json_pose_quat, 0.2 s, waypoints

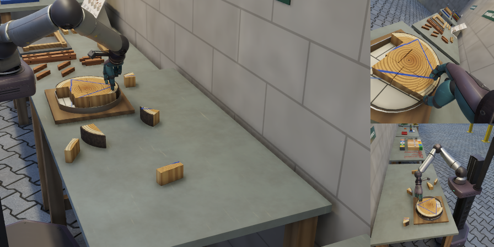R 474 6 102, 1 4 -100, 19 98 4, 51, tips 15 13 124, 24 80 125, 7 80 125, -10 40 66, -22 39 59. Base. Camera -327 -1856 892, 48 76 -44, 85 -53 1
{"arm": {"position": [0.474, 0.006, 0.102], "rotation": [0.002, 0.096, 0.995, 0.019], "gripper": 0.051, "thumb": [0.015, 0.013, 0.124], "index": [0.024, 0.080, 0.125], "middle": [0.007, 0.080, 0.125], "ring": [-0.010, 0.040, 0.066], "little": [-0.022, 0.039, 0.059]}, "base": [0.000, 0.000, 0.000]}

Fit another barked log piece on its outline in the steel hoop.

{"arm": {"position": [0.475, 0.006, 0.106], "rotation": [0.001, 0.097, 0.995, 0.000], "thumb": [0.015, 0.014, 0.124], "ring": [-0.010, 0.041, 0.066]}}
